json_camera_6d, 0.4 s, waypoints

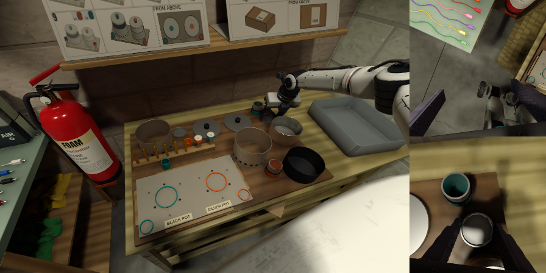R 314 -93 830, -1 39 92, 100 -2 2, 64. L -446 108 135, 0 68 73, 63 -57 53, 128. Base. Head -26 47. Camera 1330, 0 -68 -73
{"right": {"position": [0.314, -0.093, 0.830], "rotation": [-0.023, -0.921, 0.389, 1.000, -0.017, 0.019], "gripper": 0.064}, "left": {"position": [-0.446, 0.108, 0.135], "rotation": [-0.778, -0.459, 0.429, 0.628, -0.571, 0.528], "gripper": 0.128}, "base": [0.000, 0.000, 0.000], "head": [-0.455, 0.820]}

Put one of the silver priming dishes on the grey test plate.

{"right": {"position": [0.312, -0.104, 0.818], "rotation": [-0.024, -0.917, 0.397, 1.000, -0.020, 0.014], "gripper": 0.059}, "left": {"position": [-0.446, 0.108, 0.134], "rotation": [-0.777, -0.457, 0.432, 0.629, -0.571, 0.527], "gripper": 0.128}, "base": [0.000, 0.000, 0.001], "head": [-0.455, 0.820]}
